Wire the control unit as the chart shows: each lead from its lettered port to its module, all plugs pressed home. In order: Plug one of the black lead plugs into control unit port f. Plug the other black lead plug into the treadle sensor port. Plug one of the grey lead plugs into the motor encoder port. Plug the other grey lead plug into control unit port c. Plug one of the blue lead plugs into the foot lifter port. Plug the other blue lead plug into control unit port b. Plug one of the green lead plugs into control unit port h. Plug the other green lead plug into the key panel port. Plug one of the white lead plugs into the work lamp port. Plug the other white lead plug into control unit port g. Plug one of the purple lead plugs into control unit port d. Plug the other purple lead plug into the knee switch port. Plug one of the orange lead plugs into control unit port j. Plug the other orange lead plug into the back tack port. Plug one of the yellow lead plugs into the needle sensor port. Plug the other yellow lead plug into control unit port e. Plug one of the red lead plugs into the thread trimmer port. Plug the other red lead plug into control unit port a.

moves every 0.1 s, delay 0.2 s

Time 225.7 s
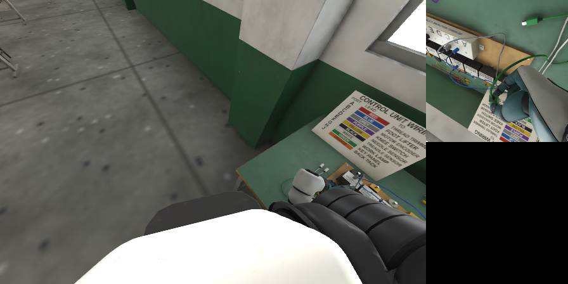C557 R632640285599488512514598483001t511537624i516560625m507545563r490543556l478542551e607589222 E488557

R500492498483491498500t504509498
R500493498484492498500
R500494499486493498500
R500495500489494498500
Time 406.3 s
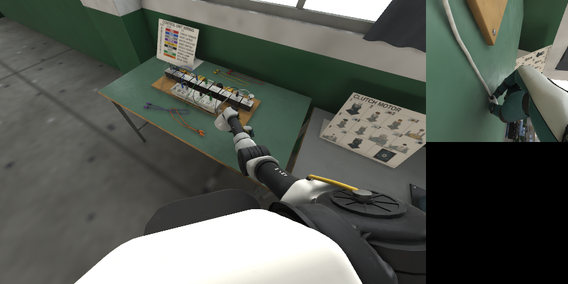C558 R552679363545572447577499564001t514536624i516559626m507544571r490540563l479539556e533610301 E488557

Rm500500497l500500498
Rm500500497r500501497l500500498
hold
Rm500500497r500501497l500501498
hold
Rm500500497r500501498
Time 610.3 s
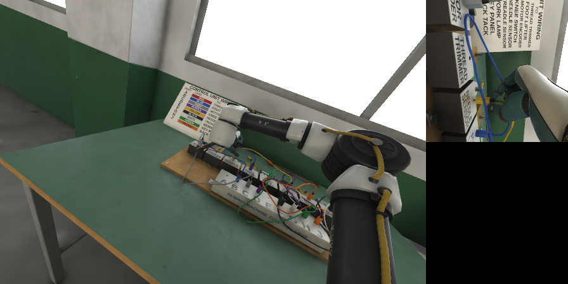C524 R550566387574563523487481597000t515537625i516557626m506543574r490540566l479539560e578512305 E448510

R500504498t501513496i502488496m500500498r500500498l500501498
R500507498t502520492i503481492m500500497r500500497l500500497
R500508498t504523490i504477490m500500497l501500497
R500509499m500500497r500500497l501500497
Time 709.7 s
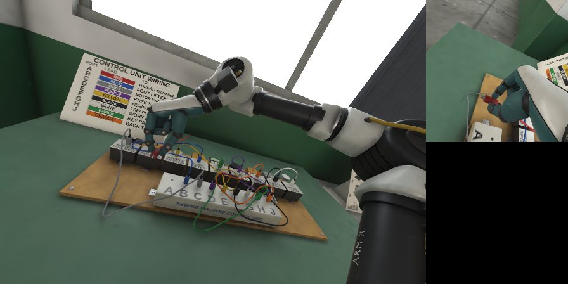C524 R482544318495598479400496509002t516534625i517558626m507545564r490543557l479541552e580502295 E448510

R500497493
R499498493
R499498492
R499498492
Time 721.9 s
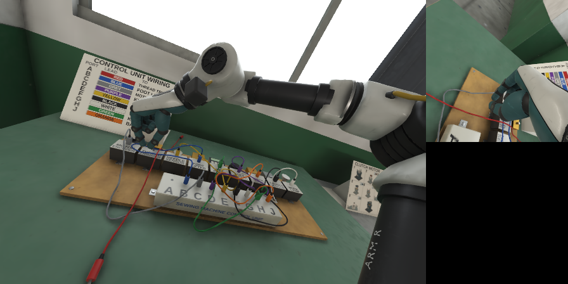C524 R475545329498599511400497509000t515539624i516554625m507543574r490541566l479539559e571493290 E448510

R501498553506502501500
R500500553507502502500
R499501553507503503500
R498502553508504503500l500500499
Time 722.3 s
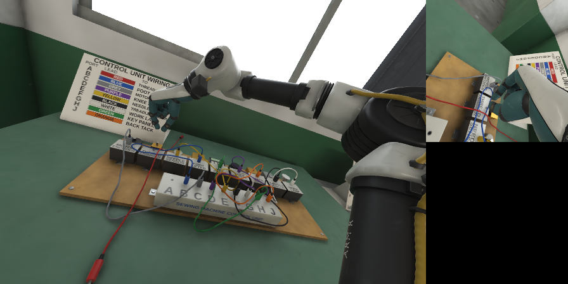C524 R475544351498598517401496512000t515538624i516556625m507543574r490541566l478539560e565497298 E448510

R498503552508504504500
R498504551509504504500
R499504550510504505500
R499503543510504504500
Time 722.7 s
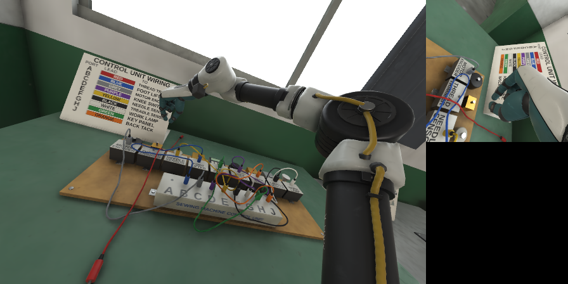C524 R475545373495596527402490516000t515538624i516556625m507543574r490541566l478539559e558502305 E448510

R500502535509504503500
R500500527507504502500
R501500519506503502500
R501499510
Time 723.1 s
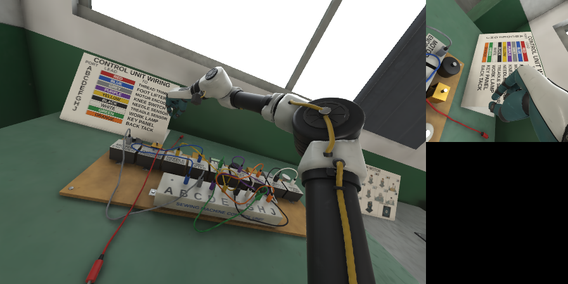C524 R475547391492592538403483520000t515538624i516556625m507543574r490541566l478539559e553506309 E448510

hold
hold
hold
hold
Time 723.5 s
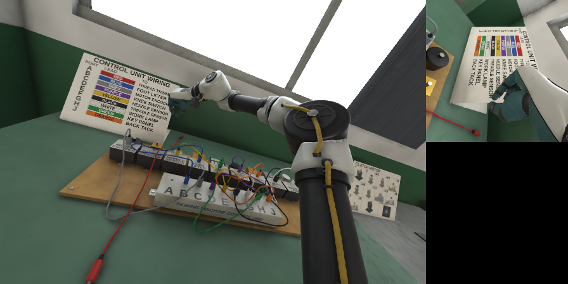C524 R475548395492590542404481521000t515538624i516556625m507543574r490541566l478539559e553507310 E448510

R500498498 B503503500
B511511500
B519521499
B524526499
B520522499
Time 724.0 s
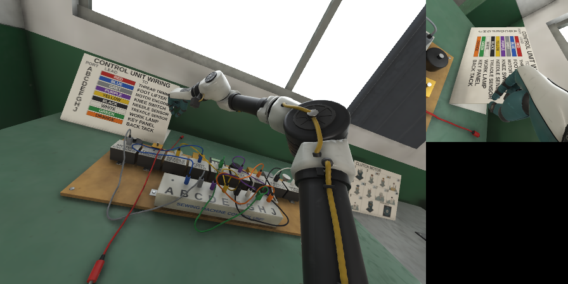C524 R474548395491590542404481521000t515538624i516556625m507543574r490541566l478539559e549507310 E448510

B511512500
hold
hold
hold
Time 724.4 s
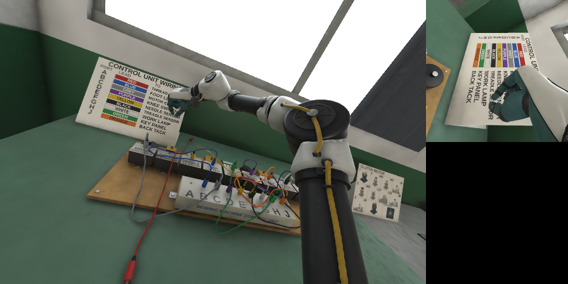C524 R476548395492590542404482521000t515538624i516556625m507543574r490541566l478539559e556507310 E448510

hold
hold
hold
hold
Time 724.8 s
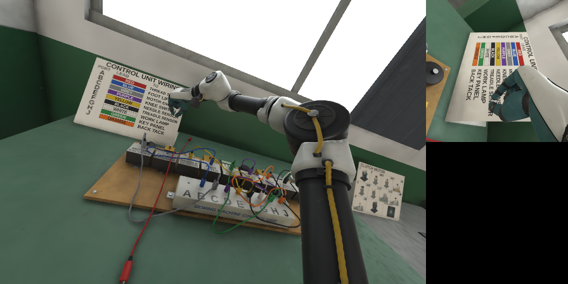C524 R475548395492590542404481521000t515538624i516556625m507543574r490541566l478539559e553507310 E448510

hold
hold
hold
R510497503
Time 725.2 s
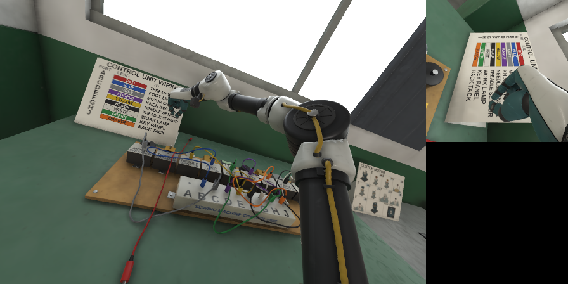C524 R475548395492590542404481521000t515538624i516556625m507543574r490541566l478539559e553507310 E448510

R522497508501499500500
R533499516501499499500
R538503520501499498500
R539511525502500496500
R539517530502501495500
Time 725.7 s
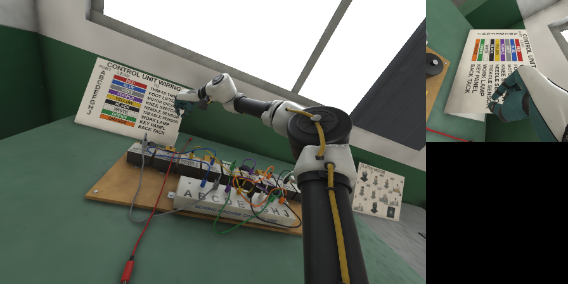C524 R484548400492590543404482520000t515538624i516556625m507543574r490541566l478539559e558511312 E448510

R534524533503502493500
R528528535505504492500
R520532536507505490500
R512532538508506488500
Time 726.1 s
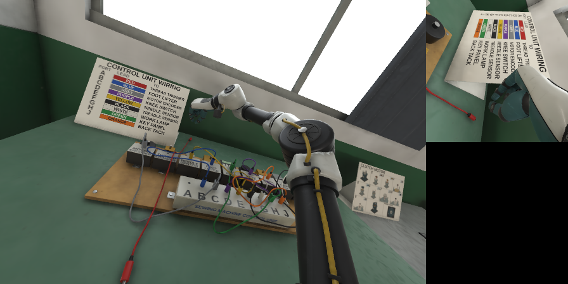C524 R499556413499589546403489520000t515538624i516556625m507543574r490541566l478539559e557520317 E448510

R498527536511506489500
R484521531513506491500
R481522520511505495500
R484526509507503499500
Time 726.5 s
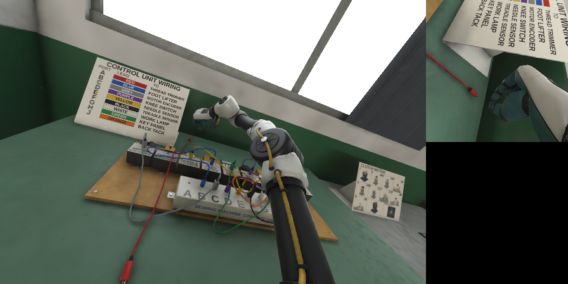C524 R503569429516582555404500528000t515538624i516556625m507543574r490541566l478539559e544531323 E448510

R492525501
R498520498
R500510497
hold
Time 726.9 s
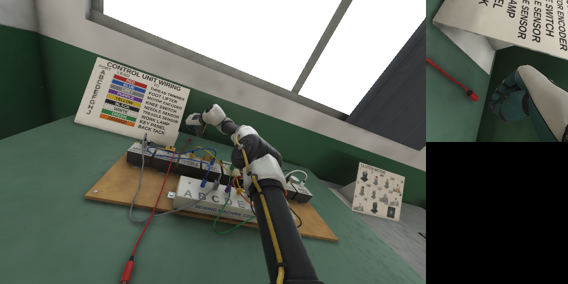C524 R498580434520577561405500531000t515538624i516556625m507543574r490541566l478539559e541535324 E448510

hold
hold
hold
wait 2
R501498496
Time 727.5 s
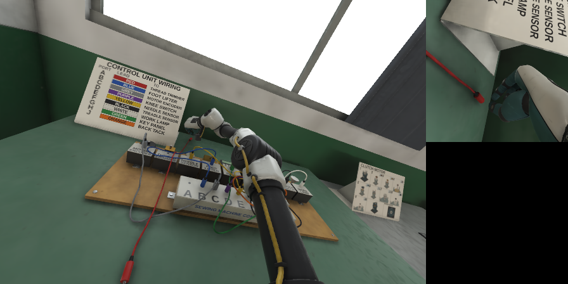C524 R498581434520577561405500531000t515538624i516556625m507543574r490541566l478539559e541536324 E448510

R501497495
R501497496
hold
hold
hold
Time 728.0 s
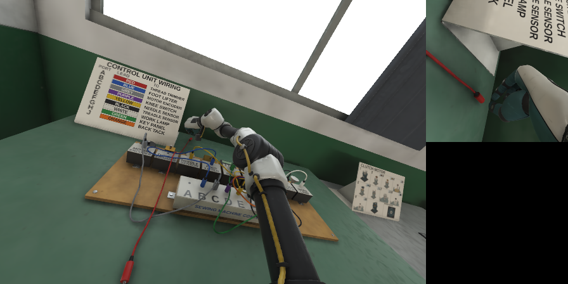C524 R498581433520577561405500531000t515538624i516556625m507543574r490541566l478539559e541535324 E448510

R499502497t500492500i499508500
R499507497
R499511498
R500512498
R500511497
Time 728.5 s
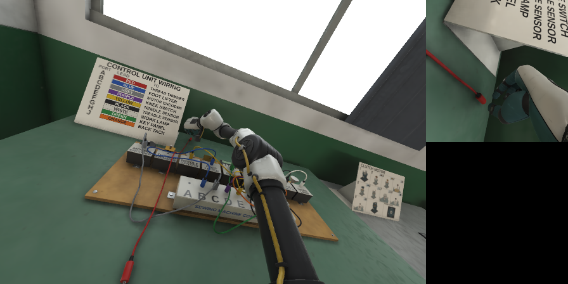C524 R498583434520577561405500531007t515531624i516562625m507543574r490541566l478539559e541536324 E448510

R500509497
R500505497
R500504497
hold
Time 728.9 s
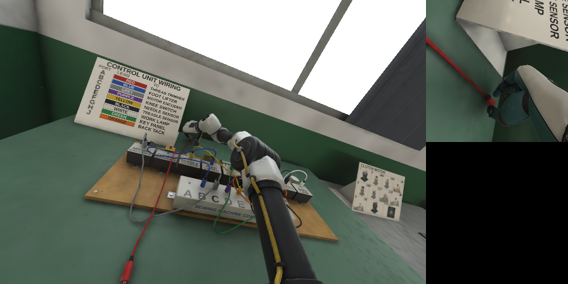C524 R498588434520577561405500531009t515530624i515564625m507543574r490541566l478539559e541537324 E448510

hold
hold
R501499498t500504500i500496500
R501500498
hold
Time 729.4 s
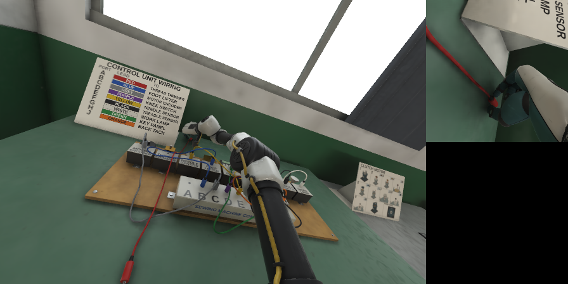C524 R497589434520577561405500531009t515530624i515564625m507543574r490541566l478539559e541538325 E448510

R500500497t500503500i500495500
Rt500503500
Rt500501500i501494500
Rt501503499i501495498
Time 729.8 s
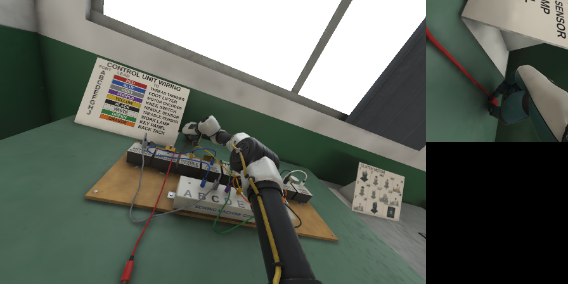C524 R497589434520577561405499531004t515534624i515561626m507543574r490541566l478539559e540538325 E448510

Rt501509497i502489496m500500498r500500498l501501498
Rt502515495i503484493m500500497r500500497
Rt502515495i503484494m500500497l501501497
Rt502515495i503484494m500500497r500500497
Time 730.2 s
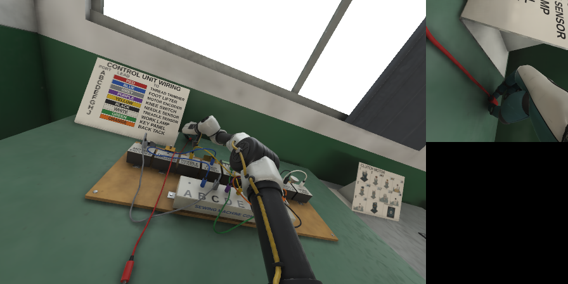C524 R497589434520577561405499531002t515535624i516559626m507543573r490541565l479539558e540538325 E448510

Rm500500497r500500497l500500498
Rm500500497l500500498
R501500497m500500497r499500497l500500498
R501499497
R501497497m500500497r500501497l500501498
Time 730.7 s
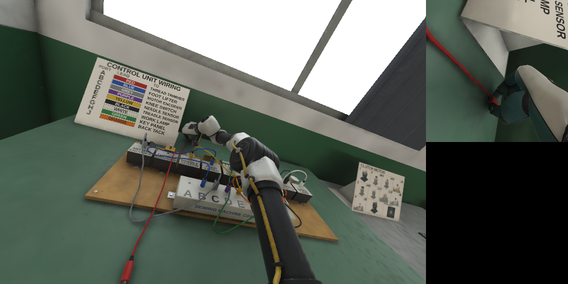C524 R497589434520577561405499531001t515535624i516559625m507544568r490541560l479540554e540538325 E448510

R501496497
R501491497m500500497r500501498l500501498
R501483496499501502500t501510497i501489496m500501498r500501498l500501498
R503476493497503506500t501506499i501493498
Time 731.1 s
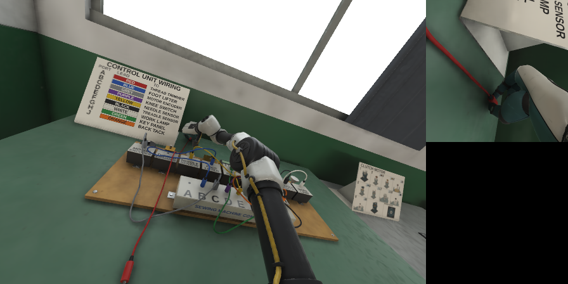C524 R498588434520577561405500531001t515535624i516558625m507544565r490541557l478541552e541537324 E448510

R505474490493504510500i501493498r499501500
R506476488490505513500l500500501
R506480487489505514500t501507498
R506484485489506515500
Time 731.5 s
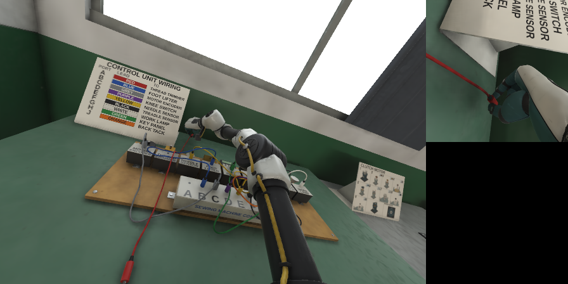C524 R498580431513583554407491536002t515535624i516559626m507545563r490542556l478542551e544533323 E448510

R505486484489506516500
R504487484488505516500
R502487483488504516500
R501486483488504516500
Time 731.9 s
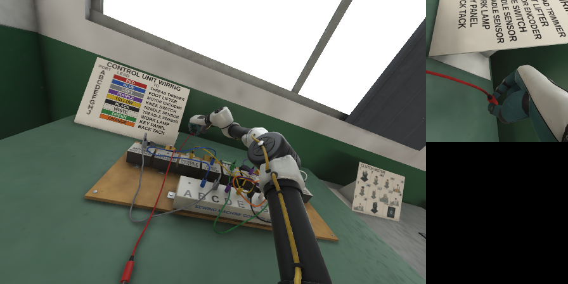C524 R499575425497592540414478545002t515535624i516559626m507545563r489542557l478542552e551530322 E448510

R499484482488504516500
R499480480488503515500
R498475478488502515500
R500468476488501516500
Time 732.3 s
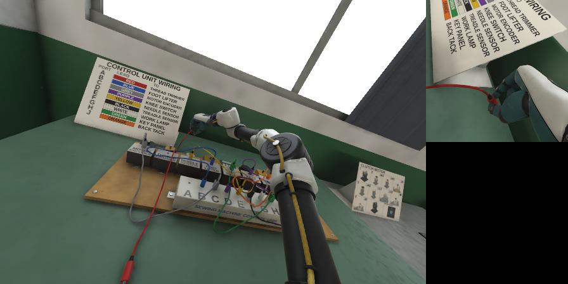C524 R498570418478594525422468554002t515535624i516559626m507545563r489542557l478542552e558527320 E448510

R501461474487501516500
R503458471487502516500
R504459470487503515500
R505465472488503513500
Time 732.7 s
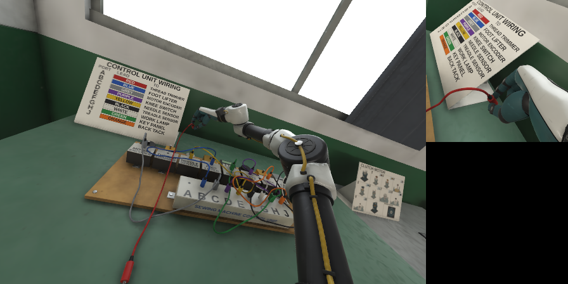C524 R498556408458590510432461562002t515535624i516559626m507545563r489542557l478542552e567524316 E448510

R504472476490503511500t501508497i501491497
R502480480492502509500t501507498i501493498
R501485484493502507500
R500489488496501505500
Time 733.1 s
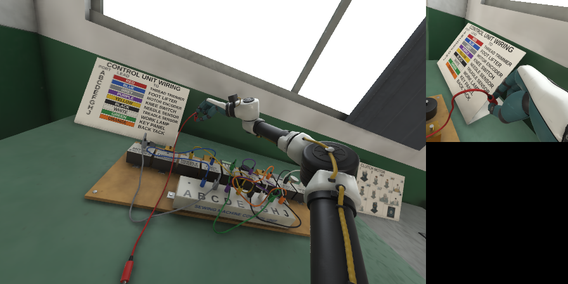C524 R498544399444583500441460570002t515535624i516559626m507545563r489542557l478542552e577524312 E448510

hold
hold
hold
hold
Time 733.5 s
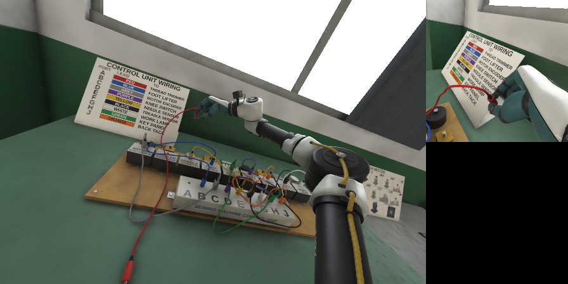C524 R498542396440580498444460572002t515535624i516559626m507545563r489542557l478542552e579524311 E448510

hold
hold
R501498498
hold
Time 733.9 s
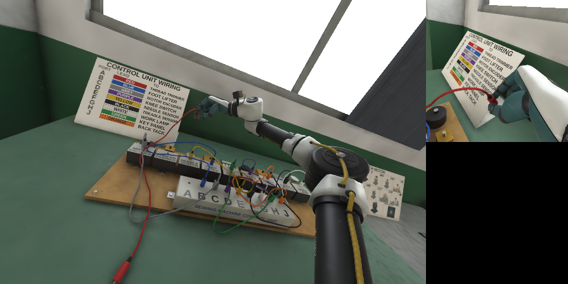C524 R498542396440580498444460572002t515535624i516559626m507545563r489542557l478542552e579524311 E448510

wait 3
R501495498
R502488497e498491500
R502479496500500501500e499481498
R502471495e499471497
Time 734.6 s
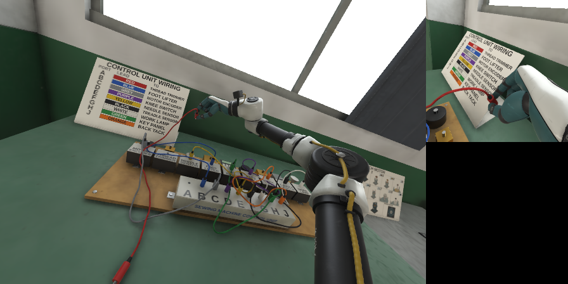C524 R498541396440580497444460572002t515535624i516559626m507545563r489542557l478542552e579524311 E448510

R502470496e496468497
R501469498e494468498
R500474498501500500500e495471498
R499477498e496473498
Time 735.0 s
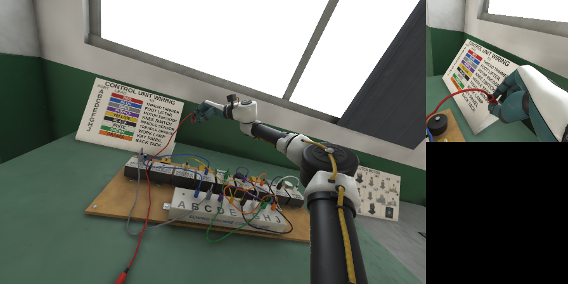C522 R489542402439579497443459571002t515535624i516559626m507545563r489542557l478542552e570526317 E448510

R500479498e496474499
R501477498500501500500e495473499
R500478498e495473499
R500476498e493473499
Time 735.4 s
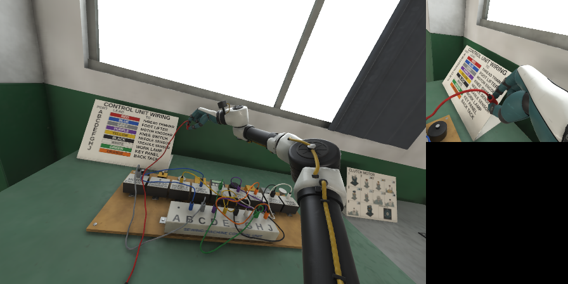C520 R483546406439579497442459570002t515535624i516559626m507545563r489542557l478542552e564526320 E448510

R500478498e493474499
R500478498e493475499
R500478498e493476500
R499478498e492477500
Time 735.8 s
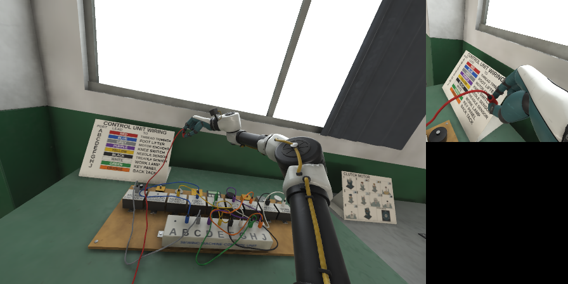C518 R476550410439579496442459570002t515535624i516559626m507545563r489542557l478542552e556527325 E448510

R499480498500500499500e491478500
R499481499e491479500
R499484499e492480500
R499491499e493486501
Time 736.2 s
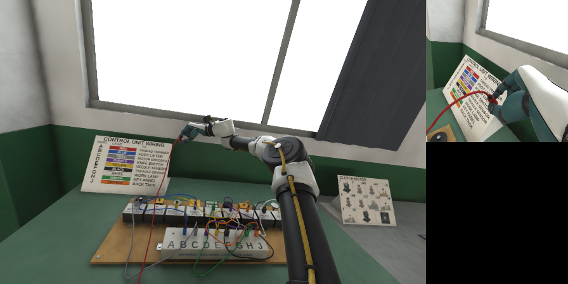C516 R469554415440580495441459570002t515535624i516559626m507545563r489542557l478542552e547530329 E448510

hold
R500500499
R500499498
R500496498500500500500
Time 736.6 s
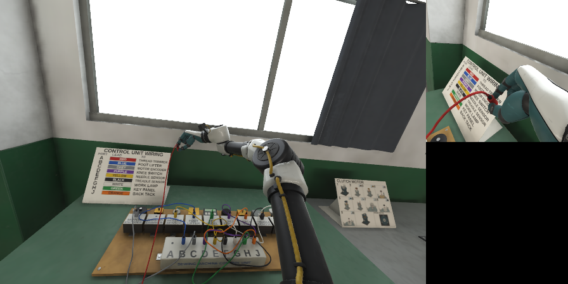C515 R466558417440580495441460570002t515535624i516559626m507545563r489542557l478542552e544530331 E448510

hold
hold
hold
hold
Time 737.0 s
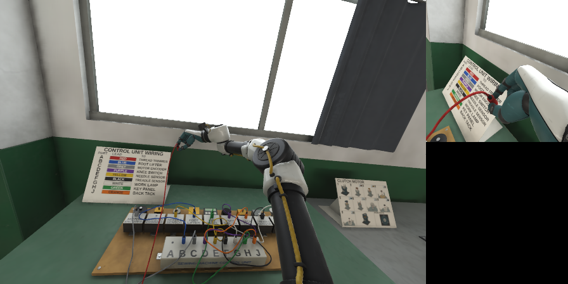C516 R466558417440580495441460570002t515535624i516559626m507545563r489542557l478542552e544530330 E448510

hold
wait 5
R499508494497500500500
R497519491494499501500
R496532487490498501500
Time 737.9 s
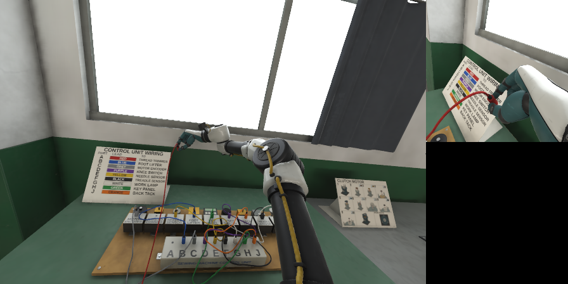C516 R466558417440580495441460570002t515535624i516559626m507545563r489542557l478542552e544530330 E448510

R494538484489498502500
R493544481487499502500
R493547479485500503500
R493548478484501502500
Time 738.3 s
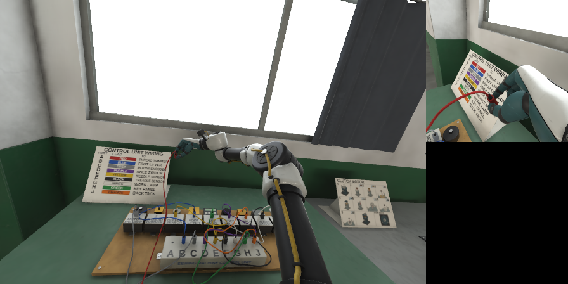C516 R464572412439577483440468574002t515535624i516559626m507545563r489542557l478542552e545534332 E448510

R493549477484502501500
R494546474485502499500
R496546472485501497500
R498544472486501497500
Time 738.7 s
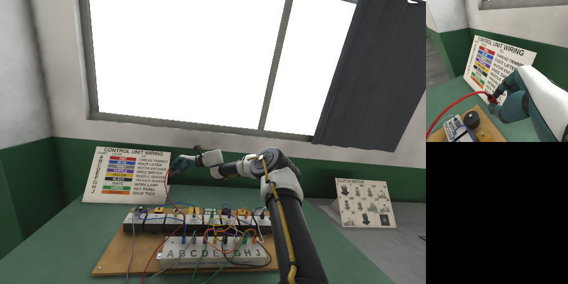C516 R461592403436570468442484580002t515535624i516559626m507545563r489542557l478542552e545538333 E448510

R499544475488500497500
R499540481492500498500
R499534488495500498500
R500526492
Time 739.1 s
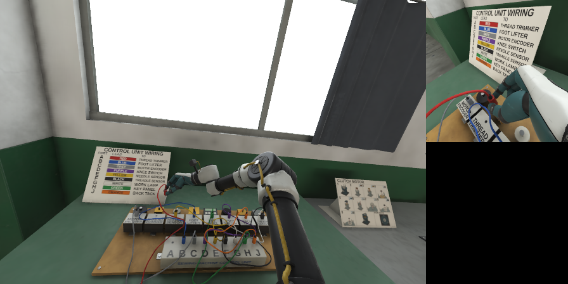C516 R460610392438565455442501582002t515535624i516559626m507545563r489542557l478542552e542542335 E448510

R501519495i501491497m500500501
R501509497
hold
hold
